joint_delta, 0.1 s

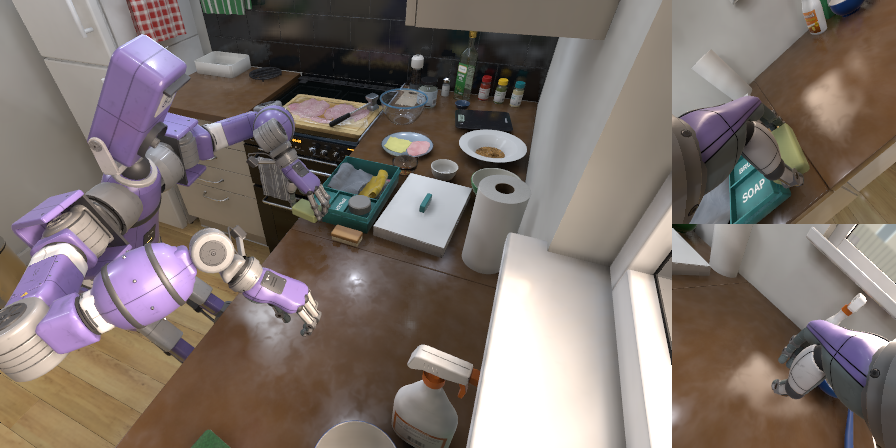R joints 141 56 -96 106 73 -68 49, 587 -211 133, 9 1 -100, 99 9 9, 28, tips 15 25 124, 21 69 125, 4 69 125, -13 69 121. L joints 113 63 -66 132 70 -80 49, 466 161 88, 2 0 -100, -95 32 -2, 79, tips 16 -1 125, 21 -97 127, 4 -93 125, -13 -93 122. Torso joints 370. Base. Camera 812 -594 754, -25 71 -66, 96 29 -5

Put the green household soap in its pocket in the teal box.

R500500500500500500500501t500499500i500500500m500501500 L496520517475562544380485t498483501i500504501m500508500r500503500 B500500500
